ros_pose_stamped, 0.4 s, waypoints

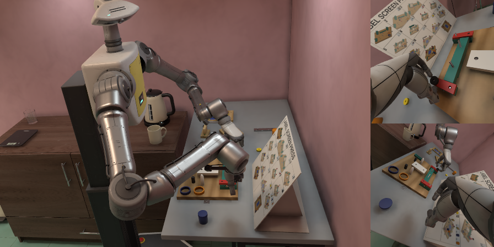R 464 -297 152, 0 0 -100, 13 99 0, 17, tips 16 27 122, 17 75 123, 7 47 80, -11 43 71. L 501 75 66, -2 0 -100, -70 72 2, 17, tips 16 -27 122, 17 -74 124, 7 -47 80, -11 -44 71. Base. Camera 400 -1259 922, -7 89 -45, 99 3 -11
right_pose: {position: {x: 0.4644, y: -0.2971, z: 0.1517}, orientation: {x: -0.067, y: -0.998, z: 0.000, w: 0.000}}
right_gripper: {position: 0.0172}
right_thumb: {thumb_x: 0.0159, thumb_y: 0.0274, thumb_z: 0.1218}
right_index: {index_x: 0.0173, index_y: 0.0746, index_z: 0.1232}
right_middle: {middle_x: 0.0069, middle_y: 0.0469, middle_z: 0.0799}
right_ring: {ring_x: -0.0107, ring_y: 0.0434, ring_z: 0.0712}
left_pose: {position: {x: 0.5009, y: 0.0746, z: 0.0660}, orientation: {x: 0.376, y: -0.927, z: -0.006, w: 0.008}}
left_gripper: {position: 0.0167}
left_thumb: {thumb_x: 0.0159, thumb_y: -0.0274, thumb_z: 0.1219}
left_index: {index_x: 0.0173, index_y: -0.0739, index_z: 0.1239}
left_middle: {middle_x: 0.0071, middle_y: -0.0468, middle_z: 0.0796}
left_ring: {ring_x: -0.0106, ring_y: -0.0436, ring_z: 0.0712}
base: {forward: 0.0000, left: 0.0000, turn_left: 0.000}

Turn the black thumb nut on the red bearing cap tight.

right_pose: {position: {x: 0.4648, y: -0.2982, z: 0.1511}, orientation: {x: -0.067, y: -0.998, z: 0.000, w: 0.001}}
right_thumb: {thumb_x: 0.0165, thumb_y: 0.0280, thumb_z: 0.1218}
right_index: {index_x: 0.0169, index_y: 0.0746, index_z: 0.1232}
right_middle: {middle_x: 0.0069, middle_y: 0.0469, middle_z: 0.0800}
right_ring: {ring_x: -0.0107, ring_y: 0.0434, ring_z: 0.0708}
left_pose: {position: {x: 0.4978, y: 0.0709, z: 0.0639}, orientation: {x: 0.757, y: -0.653, z: -0.003, w: -0.001}}
left_gripper: {position: 0.0168}
left_thumb: {thumb_x: 0.0162, thumb_y: -0.0274, thumb_z: 0.1219}
left_index: {index_x: 0.0170, index_y: -0.0739, index_z: 0.1239}
left_middle: {middle_x: 0.0071, middle_y: -0.0477, middle_z: 0.0789}
left_ring: {ring_x: -0.0106, ring_y: -0.0436, ring_z: 0.0713}
